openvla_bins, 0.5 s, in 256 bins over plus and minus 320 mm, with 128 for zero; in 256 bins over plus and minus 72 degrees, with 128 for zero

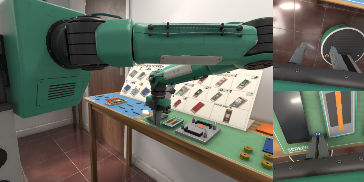R 96 147 724, -2 98 21, 70 17 -69, 4. L -407 -3 1010, -3 98 20, 70 16 -70, 56. Base. Camera 305, 3 -98 -21

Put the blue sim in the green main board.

124 129 124 128 128 128 17 128 128 128 128 128 128 130 128 128 128
